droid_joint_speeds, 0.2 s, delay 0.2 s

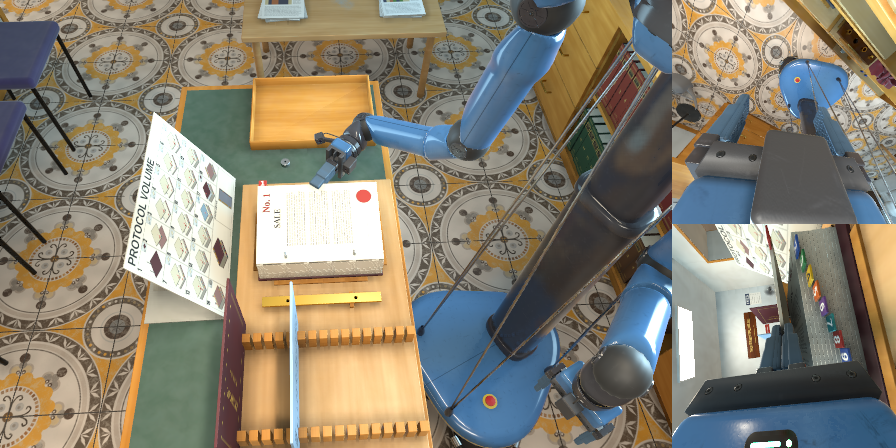R joints 68 2 67 84 -93 155, 405 -430 113, 89 44 -8, -4 -10 -99, 5. L joints 19 -22 137 0 -115 -19, 270 281 167, 0 0 -100, 0 -100 0, 94. Torso joints 825. Base. Camera 743 282 1105, -27 -49 -83, -88 48 1

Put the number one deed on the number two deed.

[0.00, 0.01, -0.01, 0.00, 0.00, 0.00, 0.79, -0.01, 0.00, 0.00, 0.00, 0.00, 0.01, 0.00, 0.000, 0.000, 0.000, 0.00]
